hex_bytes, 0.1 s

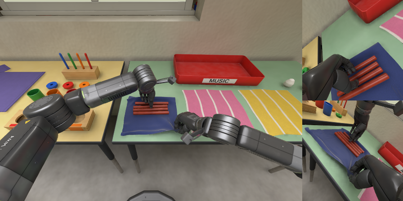R 124 491 269, -12 99 3, -37 -8 93, 0, tips 15 45 122, 21 56 125, 4 55 124, -13 52 122, -27 54 109. L 0 476 416, 6 98 -20, 4 -20 -98, 24, tips 15 -27 124, 21 -67 125, 4 -67 125, -13 -67 122, -28 -69 109. Base. Head 0 40. Camera 512, 0 74 68, 100 0 0

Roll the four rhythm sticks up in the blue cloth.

800800800800800800FFF8008008008008008008008008008008008008008008008027DF7FA800800800BCE800800800800800800800800800800800800800800800800800800800800
